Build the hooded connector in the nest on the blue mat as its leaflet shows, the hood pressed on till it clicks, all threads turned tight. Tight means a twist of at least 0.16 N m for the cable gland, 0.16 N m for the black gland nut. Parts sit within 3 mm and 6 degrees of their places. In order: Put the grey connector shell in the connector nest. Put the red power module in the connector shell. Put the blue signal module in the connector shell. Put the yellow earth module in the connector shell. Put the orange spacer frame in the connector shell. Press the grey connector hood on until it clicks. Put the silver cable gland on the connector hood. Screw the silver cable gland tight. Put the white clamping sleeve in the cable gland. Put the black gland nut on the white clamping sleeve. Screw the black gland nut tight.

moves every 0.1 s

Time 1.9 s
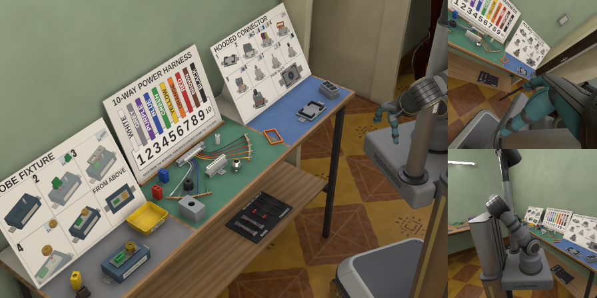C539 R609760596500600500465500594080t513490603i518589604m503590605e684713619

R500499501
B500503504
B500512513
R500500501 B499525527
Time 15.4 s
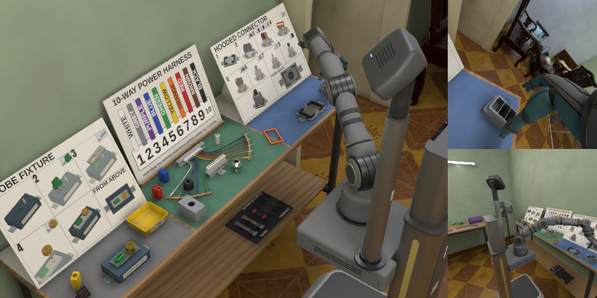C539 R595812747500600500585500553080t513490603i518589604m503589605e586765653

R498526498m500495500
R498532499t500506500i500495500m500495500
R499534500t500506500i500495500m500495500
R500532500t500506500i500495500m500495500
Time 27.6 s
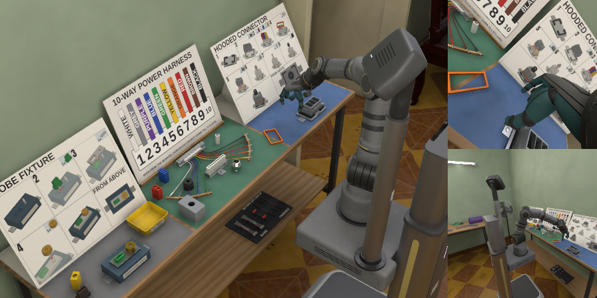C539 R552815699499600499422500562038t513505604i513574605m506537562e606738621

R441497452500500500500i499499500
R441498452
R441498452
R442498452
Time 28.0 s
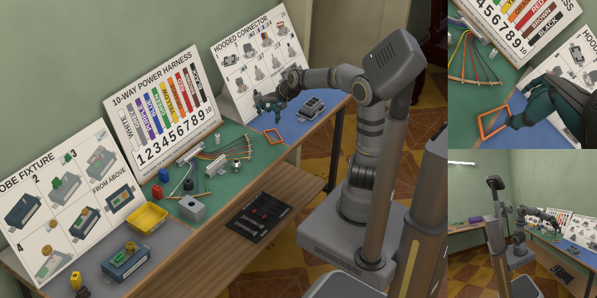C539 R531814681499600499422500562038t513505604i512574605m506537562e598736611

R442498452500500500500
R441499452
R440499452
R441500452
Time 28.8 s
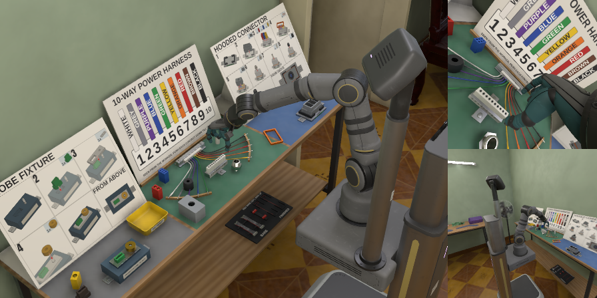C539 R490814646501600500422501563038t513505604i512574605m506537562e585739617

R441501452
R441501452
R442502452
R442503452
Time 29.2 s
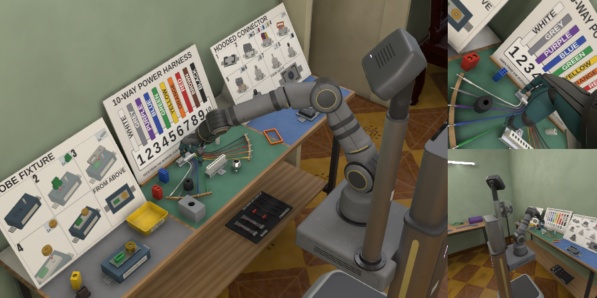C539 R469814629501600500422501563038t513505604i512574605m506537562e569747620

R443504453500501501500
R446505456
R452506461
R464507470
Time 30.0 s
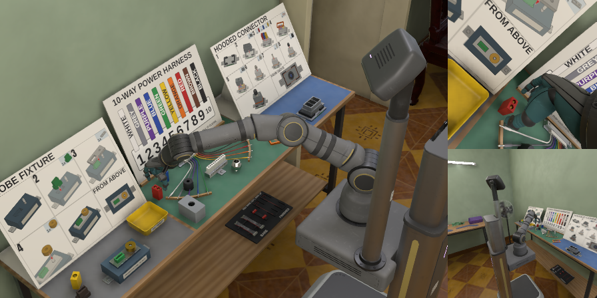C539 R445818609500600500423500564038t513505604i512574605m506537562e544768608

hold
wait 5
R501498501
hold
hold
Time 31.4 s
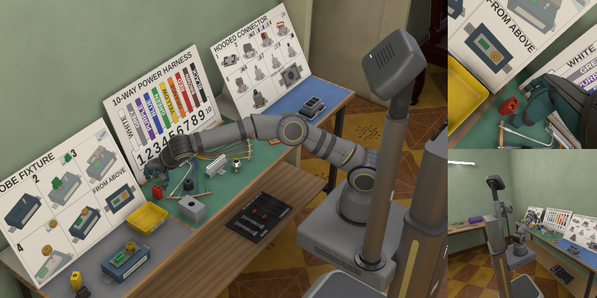C539 R445820610500600500421500562032t513508604i513569605m506537562e545768609

R500513501t500504500i500495500
R500510501t500504500i500495500
Rt500504500i500495500
Rt500504500i500496500
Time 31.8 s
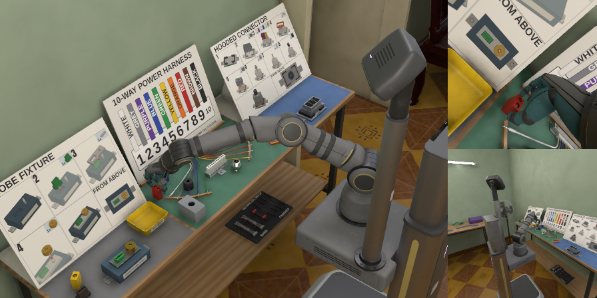C539 R445825610500600500421500561024t513513604i513562605m506537562e544769610

Rt500504500i500496500
R501499501t500504500i500496500
Rt500504500i500496500
Rt500504500i500496500
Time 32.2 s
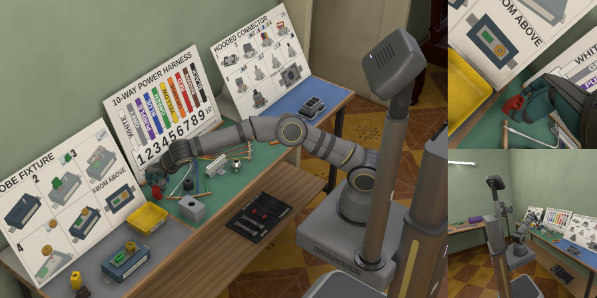C539 R445825610500600500421500561017t513517604i513558605m506537562e544769610

Rt500504500i500496500
Rt499500500i500499500
Rt500507499i501493498m500500499
Rt501514497i502486496m500500497
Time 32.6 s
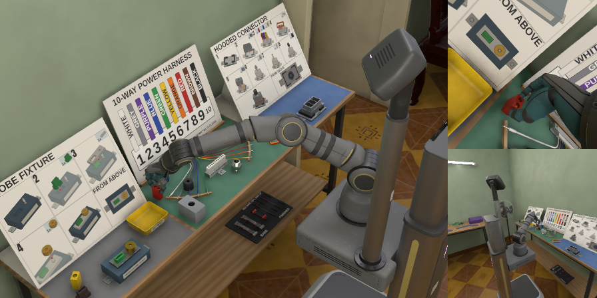C539 R445825610500600500421500561015t513519604i513556605m506537562e544769610

Rt501519495i502483494
Rm500500497
Rt502519495i503482494m500500497
R501498501i503482494
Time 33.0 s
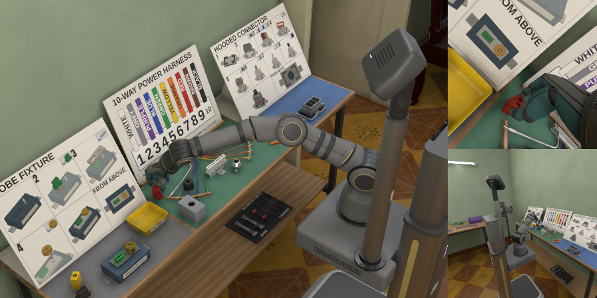C539 R445825610500600500421500561013t513520604i514555605m506537558e544769610

R504489504m500500497e504495506
R510479509
R525472521
R540471532m500500498
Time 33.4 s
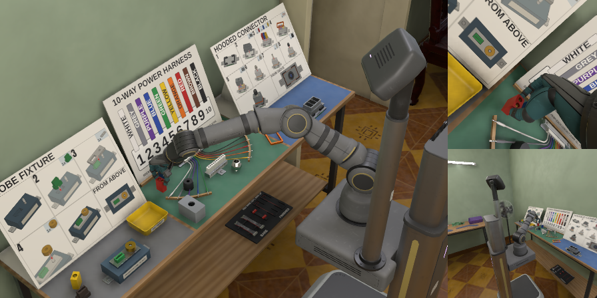C539 R449818614500600500421500561013t513520604i513555605m506537555e548764613

R552474542
R558479546
R560484548t501519494m500501498
R561487548500501499500e555468505
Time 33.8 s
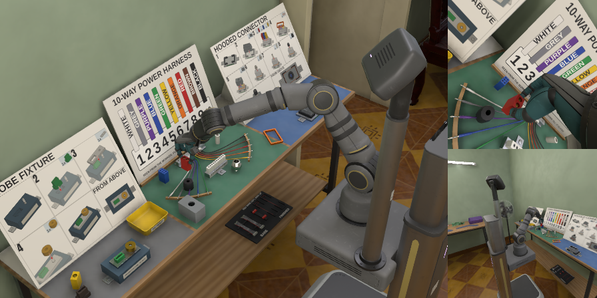C539 R469810630499600500421499561013t513520604i513555605m506537553e566748619

R560489548
R560490549
R560491549
R560492549
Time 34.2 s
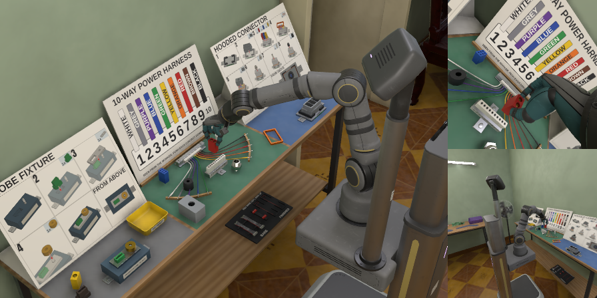C539 R491807647499600500421499562013t513520604i513555605m506538552e585739617

R560494549
R560495549
R560495549
R560496549
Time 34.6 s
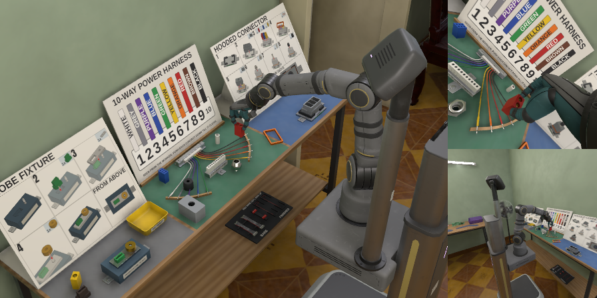C539 R512805665500600500421500562013t513521604i513555605m506538552e594735607

R560496549
R560497549
R560498548500501500500
R560500548
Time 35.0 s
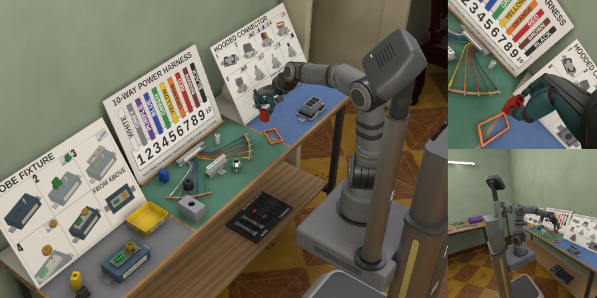C539 R533804682499600500422500562013t513521604i513555605m506538552e596735605

R560501548
R560502549500500499500
R560503549
R559505548e520508533
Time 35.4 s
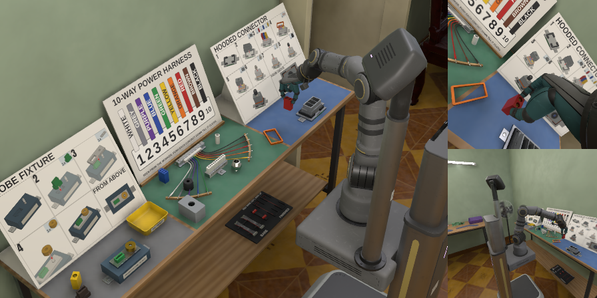C539 R554805700500600500422500562013t513521604i513555605m506538552e600736613

R555508544
R548510539
R535514528
R522515518
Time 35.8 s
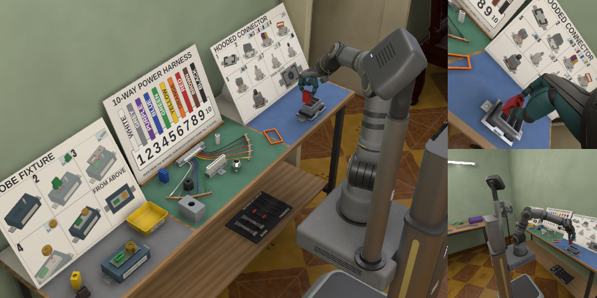C539 R570809713500600499422500562013t513521604i513555605m506538552e607740625

R510511508
R503505503
hold
hold
hold
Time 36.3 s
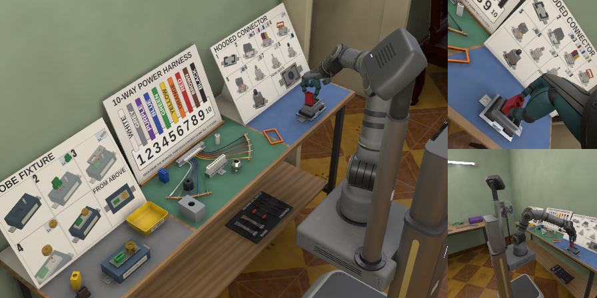C539 R572811714500600500422500562013t513521604i513555605m506538552e608741627

hold
hold
hold
hold
R499501500
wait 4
R500501501500500501500
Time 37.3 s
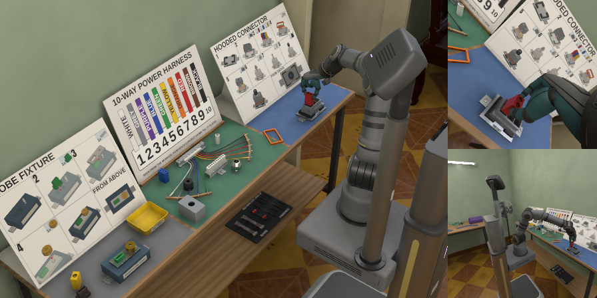C539 R572812714500600500422500562013t513521604i513555605m506538552e608741627

R500502501500499502500
R500504501
R500504500
R500504500
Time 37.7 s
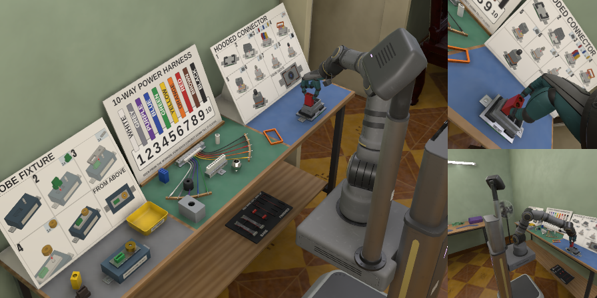C539 R572813714498600500421499562013t513521604i513555605m506538552e609741628

R500502501
R499501501
hold
R499501499
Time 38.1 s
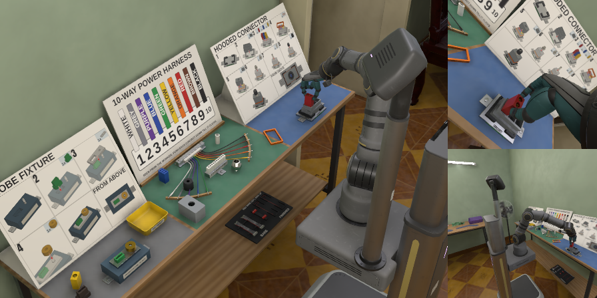C539 R572814714498600500421499562013t513521604i513555605m506538552e609741628

hold
R500501499
hold
R501501500
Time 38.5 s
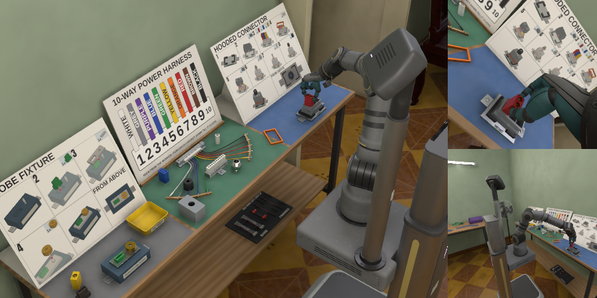C539 R572814714498600500421499562013t513521604i513555605m506538552e609741628

hold
R501500501
R500501501
R499503501
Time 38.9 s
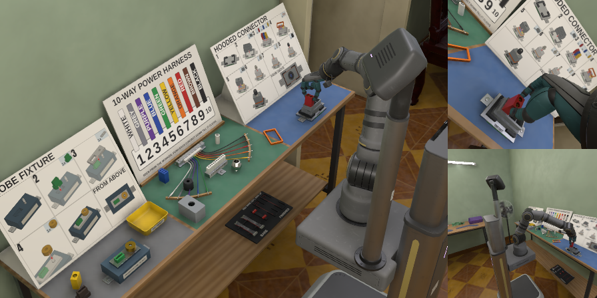C539 R572814714498600500421499562013t513521604i512555605m506538552e609741628

R499505500
R499506500
R499506500
R499506500
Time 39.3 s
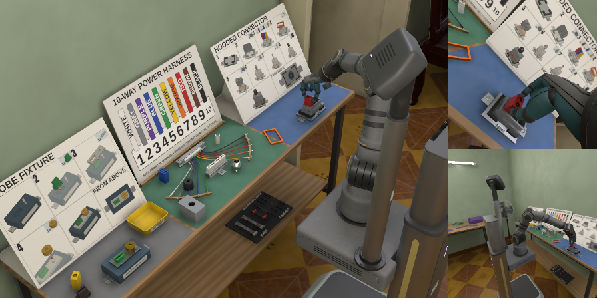C539 R572816714498600500421499562013t513521604i512555605m506538552e609742629

R500506500
R500506500
R500506501
R500506501
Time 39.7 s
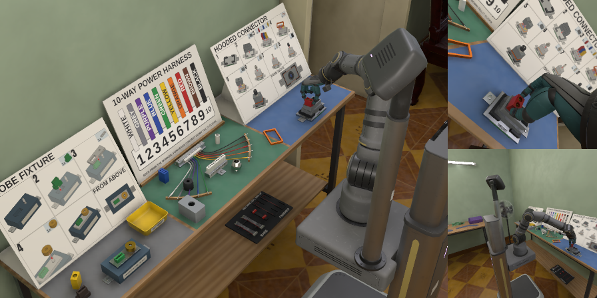C539 R572818714498600500421499562013t513521604i512555605m506538552e610742629

R500506500
Rt500518495
hold
hold
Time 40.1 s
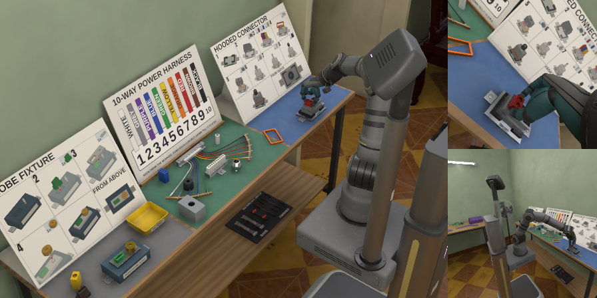C539 R572820714498600500421499562013t512521604i512555605m506538552e610742630

R500501500500499500500t500509498i501490498
R500500500t501500500i500499500
Rt500499500i500501500
R499497501t500498500i500501500
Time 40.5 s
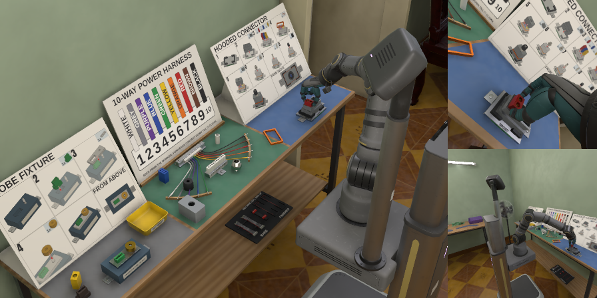C539 R572820714498600500421499561016t513519604i512557606m506538552e610743630

R499487501500501500500t500498500i500501500
R497476499t500497500i500502500
R482472488t500492500i500509500m500499504
R463476475t500488500i500514500m500498506
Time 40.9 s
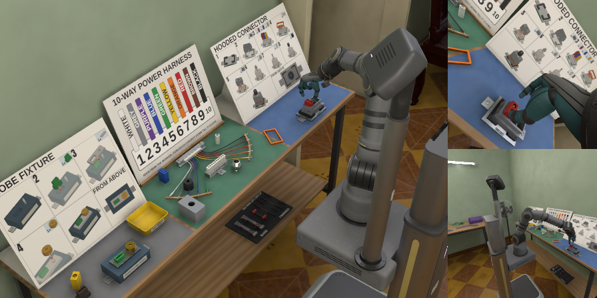C539 R568812712498600500421498562024t512514604i512563606m506537554e608741627

R447484465500499499500t500489500i500513500m500499507
R440492460m500500505
R437497458t500497500m499501504
R436499457
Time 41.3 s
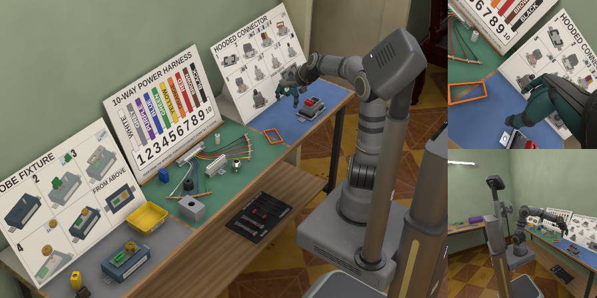C539 R547809697499600500421499561037t512505604i512573606m505537561e601737617

R436500457
R435500457m500500501
R436501457500499500500
R436502457
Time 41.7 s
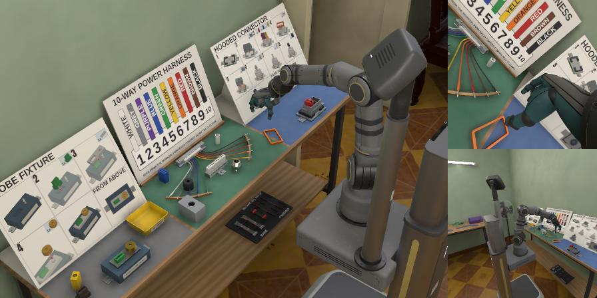C539 R525809682500600500421500561038t512505604i512573606m505537562e596736612

R436502457
R435502458
R435503458
R436504458
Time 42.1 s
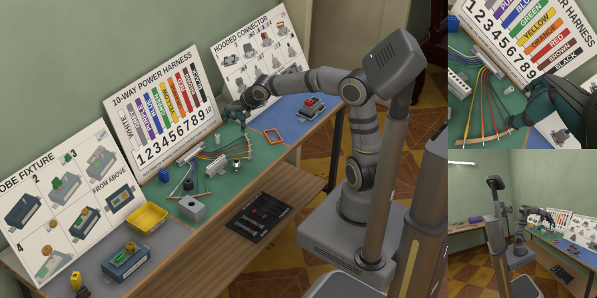C539 R502810666500600500420500560038t512505604i512573606m505537562e590737615

R436504457500499501500
R436504457
R436505457e459519511
R437506457500500500500
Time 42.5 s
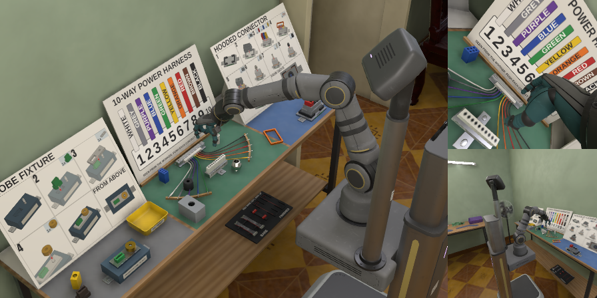C539 R479812650500600500420500560038t512505604i512573606m505537562e577742619

R437506458
R438507458
R442508461
R448509465500499501500
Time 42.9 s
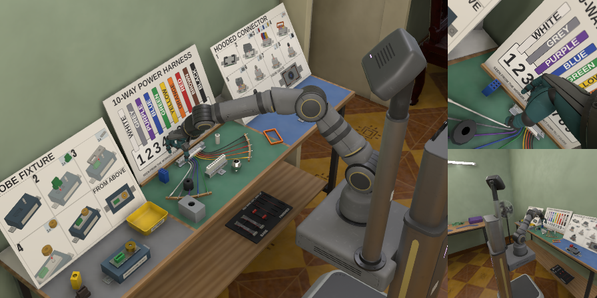C539 R457815635501600500420500560038t512505604i512573606m505537562e559753619

R460510474
R473510482
R486507491
hold
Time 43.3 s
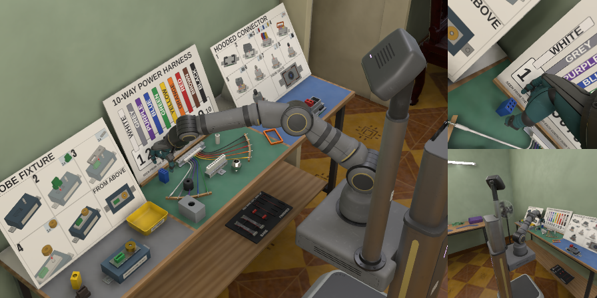C539 R448818629500600500419500559038t512505604i512573606m505537562e549763615

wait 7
R501499501
hold
R501498501
hold
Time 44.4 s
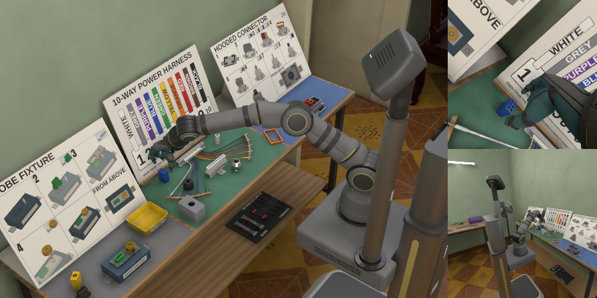C539 R448818629500600500419500559038t512505604i512573606m505537562e549763615

hold
hold
R501504501500502500500t500503500i500499500
R501509501500504500500t500505500i500497500
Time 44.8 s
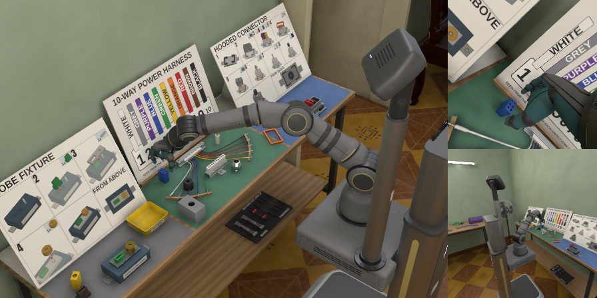C539 R448819629500600500420500560036t512506604i512573606m505537562e549763615

R500514501
R500515500500502500500t500504500i500497500
R500513501t500504500i500496500
R501509501t500504500
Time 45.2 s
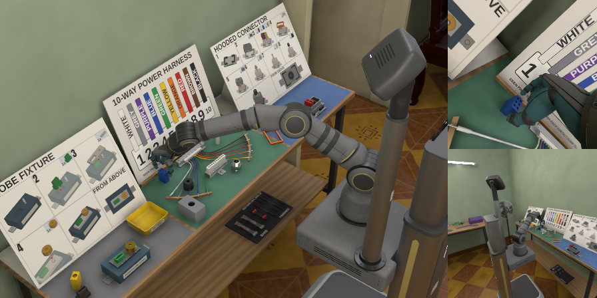C539 R448824629500600500422500562029t513511604i512569606m505537562e548764614

R501505501t500504500i500496500
Rt500504500i500495500
Rt500504500i500494500
Rt500504500i500494500
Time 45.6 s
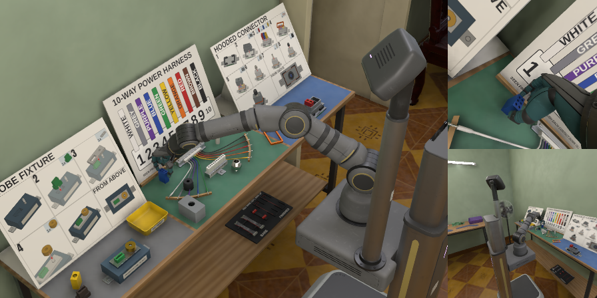C539 R448825629500600500422500562023t513515604i512564606m505537562e548764614

Rt500504500i500493500
Rt500504500i500493500
Rt500504500i500493500
Rt500504500i501493500
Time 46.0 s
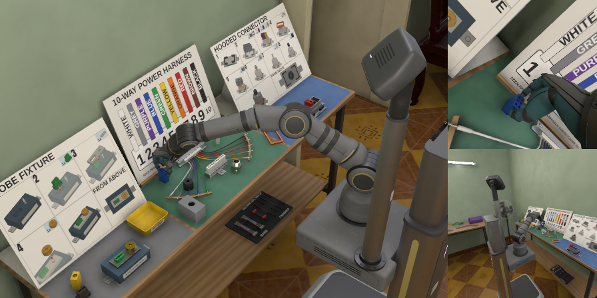C539 R448825629500600500422500562015t513519605i512557606m505537562e548764614

Ri501494498
Rt501510497i502488496m500500498
Rt502518495i503483494m500500497
Rt502520494i503482494
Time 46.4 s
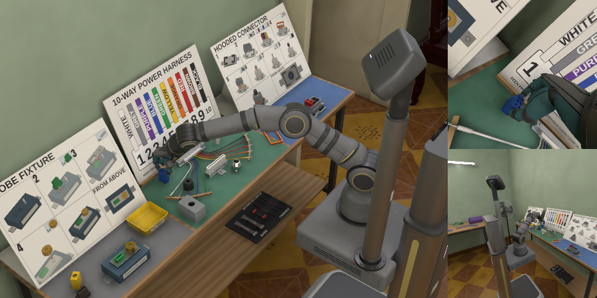C539 R448825629500600500422500562014t513519604i514554605m505537560e548764614

Rt501520494m500500497
R501497501i502481493
R503487502t502519495m500500497
R508476506
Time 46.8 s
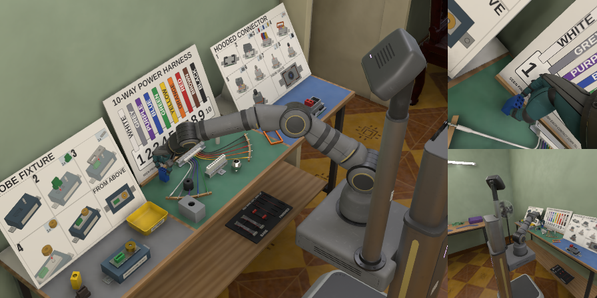C539 R448822629500600500422500562013t513520604i513555605m505537557e548764614

R524469517
R542469530m500500498
R557473539
R563479543e554461512
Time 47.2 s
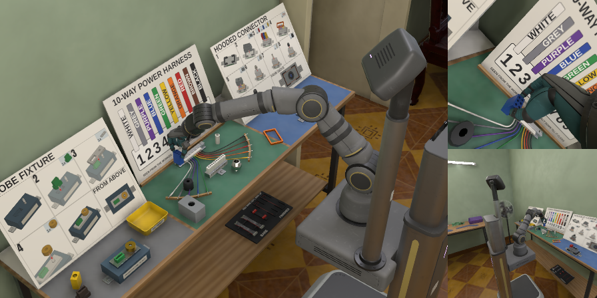C539 R460813638499600501422499562013t513520604i513555605m505537555e560752618

R565484544m500500498
R566487545
R566489545
R566490546
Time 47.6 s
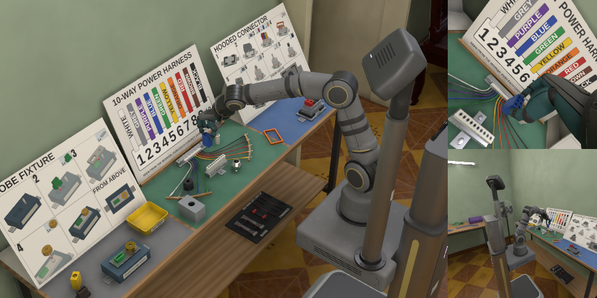C539 R486808655499600501422499562013t513520604i513555605m505537553e579741618

R566492546
R566492546
R566493546
R566494546
